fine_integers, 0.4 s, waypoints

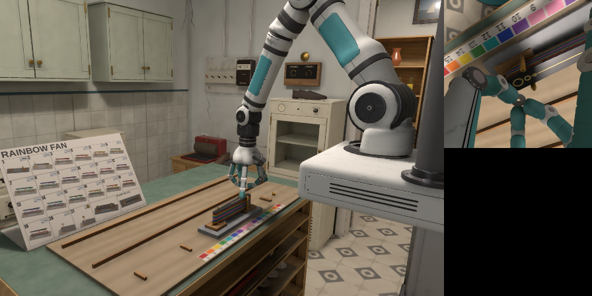R 477 -97 111, 0 -1 -100, 99 13 0, 12, tips 0 -13 133, 106 -35 135, 8 11 133, -8 11 132, -102 -33 138. Base. Camera -70 803 480, 58 -79 -21, -81 -59 2
47716,-9684,11141,20740,23545,-91,1169,0,-1325,13254,10643,-3498,13492,837,1144,13259,-837,1137,13233,-10168,-3292,13797,0,0,0

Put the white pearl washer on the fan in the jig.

47512,3081,11069,21866,22524,-73,857,0,-1184,13104,10644,-3505,13510,777,1024,13128,-758,1001,13115,-10144,-3289,13813,-6,11,4
